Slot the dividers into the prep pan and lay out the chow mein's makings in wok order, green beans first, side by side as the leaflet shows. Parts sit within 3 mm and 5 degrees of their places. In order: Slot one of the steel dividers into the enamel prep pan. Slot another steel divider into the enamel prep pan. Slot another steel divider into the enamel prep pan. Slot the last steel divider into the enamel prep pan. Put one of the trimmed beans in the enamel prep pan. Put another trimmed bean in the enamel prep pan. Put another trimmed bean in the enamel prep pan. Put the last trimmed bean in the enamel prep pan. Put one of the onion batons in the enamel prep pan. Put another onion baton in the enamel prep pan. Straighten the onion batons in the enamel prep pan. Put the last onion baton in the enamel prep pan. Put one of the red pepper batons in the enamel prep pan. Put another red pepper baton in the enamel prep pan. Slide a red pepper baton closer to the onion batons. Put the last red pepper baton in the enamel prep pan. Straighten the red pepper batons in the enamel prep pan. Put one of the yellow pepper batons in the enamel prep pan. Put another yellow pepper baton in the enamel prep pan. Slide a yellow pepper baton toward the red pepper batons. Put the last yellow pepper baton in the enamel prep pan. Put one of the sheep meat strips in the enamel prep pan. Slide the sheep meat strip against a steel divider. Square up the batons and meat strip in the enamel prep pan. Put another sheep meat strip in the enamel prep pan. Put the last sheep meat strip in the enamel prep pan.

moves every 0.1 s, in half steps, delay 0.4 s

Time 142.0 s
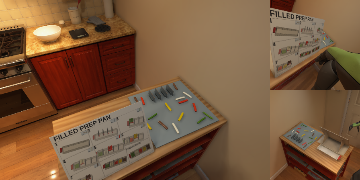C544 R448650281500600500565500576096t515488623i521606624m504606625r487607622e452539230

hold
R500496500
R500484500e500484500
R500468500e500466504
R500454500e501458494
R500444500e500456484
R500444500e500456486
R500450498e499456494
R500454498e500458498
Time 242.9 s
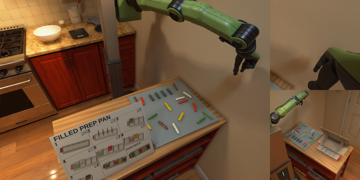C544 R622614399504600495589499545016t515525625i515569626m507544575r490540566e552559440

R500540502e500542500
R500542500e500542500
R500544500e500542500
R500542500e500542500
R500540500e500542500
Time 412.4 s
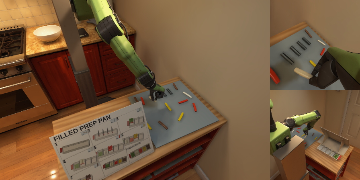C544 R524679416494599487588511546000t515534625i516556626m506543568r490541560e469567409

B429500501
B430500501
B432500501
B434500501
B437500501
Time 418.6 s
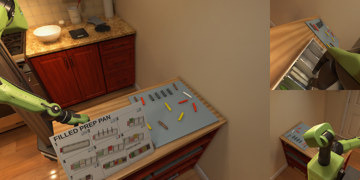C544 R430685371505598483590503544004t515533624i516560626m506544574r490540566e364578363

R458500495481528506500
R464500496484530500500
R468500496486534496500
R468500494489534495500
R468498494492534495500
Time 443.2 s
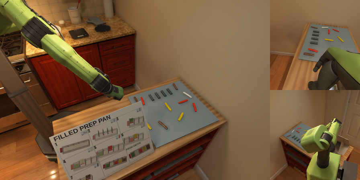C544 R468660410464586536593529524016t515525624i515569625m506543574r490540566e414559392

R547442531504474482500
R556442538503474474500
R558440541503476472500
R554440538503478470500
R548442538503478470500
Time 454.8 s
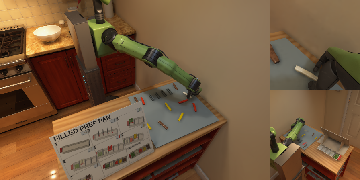C544 R598701445491599510577500564016t515525624i515569625m506543574r490540566e525617438

R500504500500502498500
hold
R500504500500500500500i499500500
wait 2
Rt500504500i500495500
hold
Ri500494500
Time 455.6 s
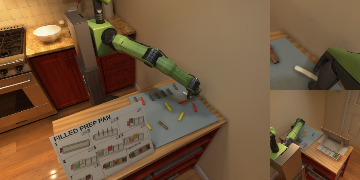C544 R598701445492599510578500563016t515524624i515569625m506543574r490540566e525617438

Rt500504500i500494500
R498504500i501494500
Rt500503500i501493499
R498504500t500503500i501492499
Rt500504500
Ri500496500
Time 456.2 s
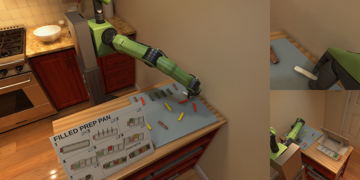C544 R598701445492599510578499563009t515529624i515564626m506543574r490540566e525617438

Rt500504500i501496500
Rt500505500i500501500
Rt500504499i500497499
Rt501508497i501493497m500500497r500500497
Rt500507497
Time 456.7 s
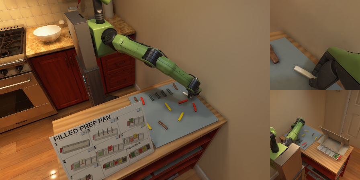C544 R598701445492599510578500563002t515532624i516556626m506543574r490540566e525617438

Rt500508498i501492498m500500497r500500497
Rm500500497r500500497
Rm500500497
Rm500500497r500500497
hold
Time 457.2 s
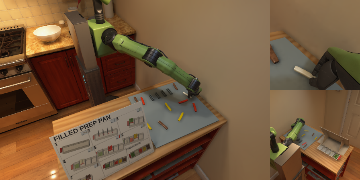C544 R598701445492599510578500563001t515533624i516554625m506543571r490540563e525617438

R500502500t501508498m500500497r500501498
R500496500e500492500
R498486500e500482500
R498474502m500501498r500501499e500472500
R498466502e500464500
R500458502e500460500
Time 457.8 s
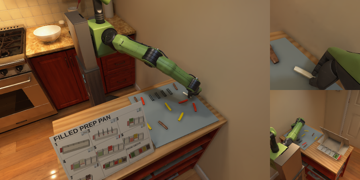C544 R598701445492599510578500563000t515533624i516554626m506544567r490541559e525617438

R500452500e502456502
R500446500e502454502
R498448502e502454502
R498452502e502456502
R498456502e500456500
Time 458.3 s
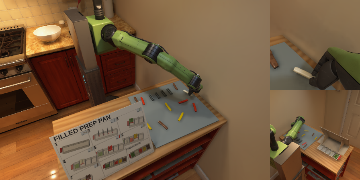C544 R598692445492599510578500563001t515534624i516554626m506545565r490542558e525607438

R498454500e500456500
R496452500e500456500
R498454502e500456500
R498454502e502456500
R498454502e502456500
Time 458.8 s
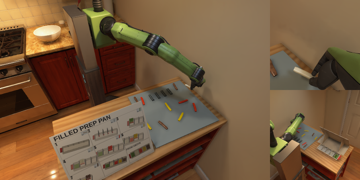C544 R598679445492599511577500563001t515534624i516554626m506545565r490542558e525594438

R498454500e500456500
R498454500e500456500
R498454502e500456500
R498454502e500456500
R498452502e502456502
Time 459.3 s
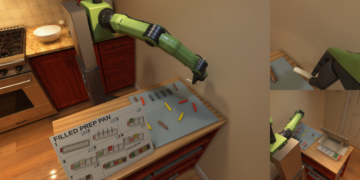C544 R598666445492599511577500563001t515534624i516554626m506545565r490542558e525582438

R498454502e502456500
R498454502e500456500
R496454500e500456500
R498454500e500456500
R498454502e500456500
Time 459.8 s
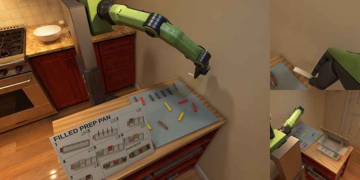C544 R598653445492599511577500563001t515534624i516554626m506545565r490542558e525569438

R498454502e502456500
R498454502e502456500
R498458502e500458500
R498466502e500458500
R498474500e500470500
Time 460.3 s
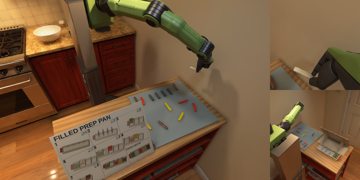C544 R598642445492599511577500563001t515534624i516554626m506545565r490542558e525559438

R498484500e500482500
R500492500
hold
hold
hold
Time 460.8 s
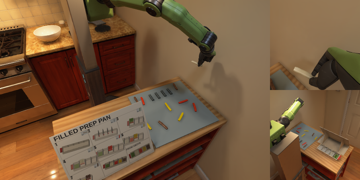C544 R598632445492599510578500563001t515534624i516554626m506545565r490542558e525548438

hold
R492510497
R483522494
R471538489
R461550486500500502500
R447566484498500502500
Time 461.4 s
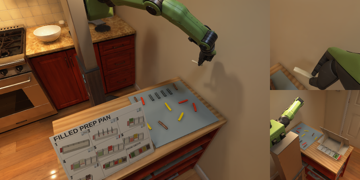C544 R598631445492599510578500563001t515534624i516554626m506545565r490542558e524548438

R437576485496498504500
R433578485489498505500
R433578486485496504500
R431578488482496502500
R431576490480498500500
